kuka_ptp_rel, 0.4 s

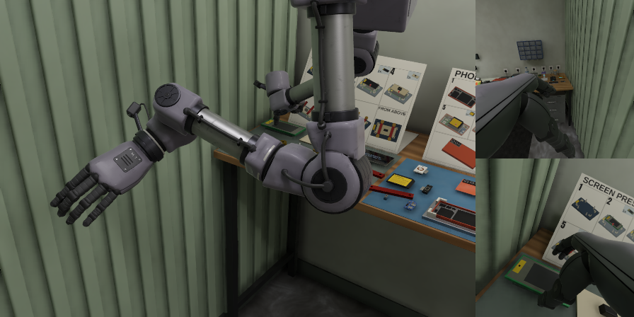R joints -3 21 57 -32 -62 130, 321 -601 925, 18 -24 -95, -31 -93 17, 81, tips 15 -1 124, 25 95 125, 5 95 125, -11 41 66, -27 37 59. L joints -17 15 126 140 76 -78, 413 365 1132, 59 17 -78, -6 -96 -26, 96, tips 15 12 123, 26 -105 124, 5 -106 125, -16 -106 122, -40 -102 103. Torso joints 740. Base. Camera -144 999 1630, 33 -82 -47, -93 -37 -1

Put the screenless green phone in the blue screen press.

R: PTP_REL {A1 8.19, A2 1.89, A3 -9.31, A4 12.29, A5 -0.15, A6 -13.99}
R: GRIP(80.3)
L: PTP_REL {A1 -0.05, A2 0.00, A3 0.03, A4 -0.01, A5 0.00, A6 0.01}
